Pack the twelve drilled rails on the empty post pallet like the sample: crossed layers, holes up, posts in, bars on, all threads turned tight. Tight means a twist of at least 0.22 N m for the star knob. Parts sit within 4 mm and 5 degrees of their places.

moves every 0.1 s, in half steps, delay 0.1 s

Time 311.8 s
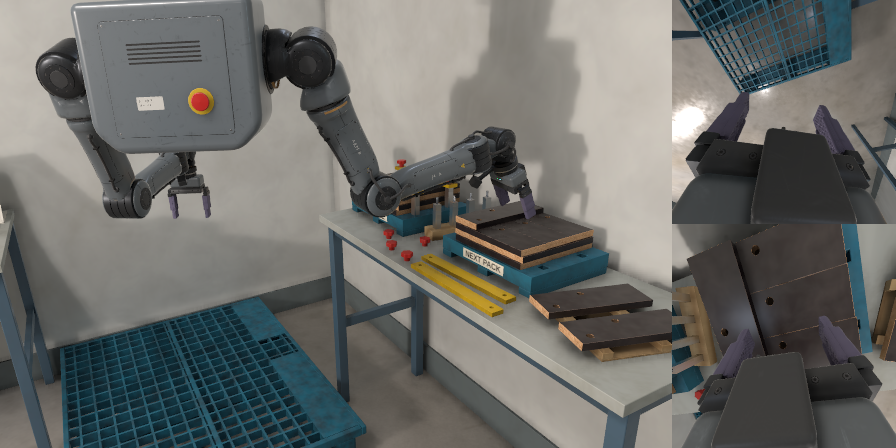C519 R618619590536591522536508407094e515588544 L377633654500600500600500494094e365590565

R513516399501510503500
R512520401499510502500
R512528401497510503500
R512534401495510503500
R512538403496510501500
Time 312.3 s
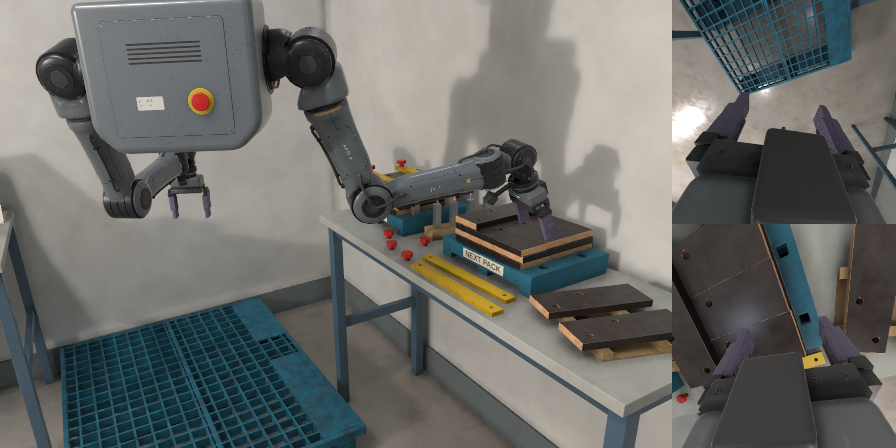C519 R621625562535592519527509404094e513590540 L377633654500600500600500494094e365590565

R509542404494510500500
R509546406492508499500e502504456
R510548408492508499500
R509546417494508500500
R507542430494508500500
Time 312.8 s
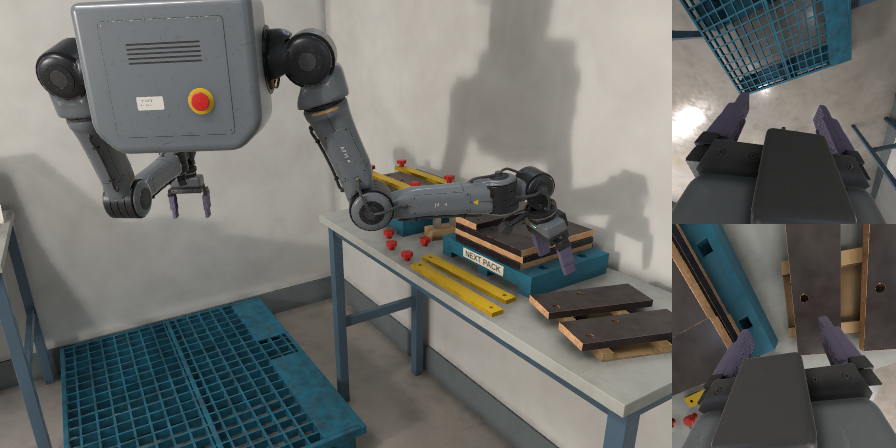C519 R624637536537593510519503402094e514591530 L377633654500600500600500494094e365590565

R505528453
R503516472496502499500
R502508488498502499500
hold
hold
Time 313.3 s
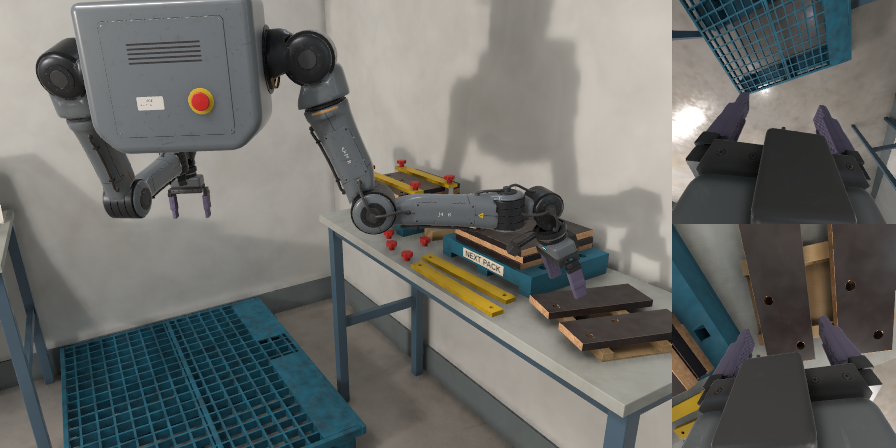C519 R625643527537593506515500401094e514591527 L377633654500600500600500494094e365590565

R500498500
R502500501
R512504502
R528510505501500498500
R549516506500500494500
